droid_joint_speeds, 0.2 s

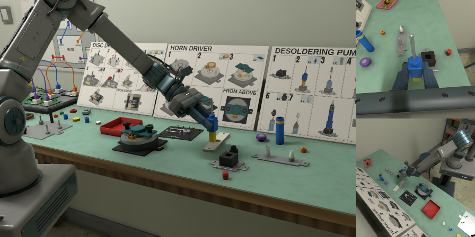R joints 8 45 -39 109 -56 31 -54, 373 -467 108, -31 -75 -59, -93 38 0, 24. Torso joints 532. Base. Camera -769 -611 518, 93 19 -32, 18 -98 -8

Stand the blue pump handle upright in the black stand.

[-0.01, 0.03, -0.03, 0.01, -0.04, -0.03, 0.05, 0.87, 0.000, 0.000, 0.000, 0.00]
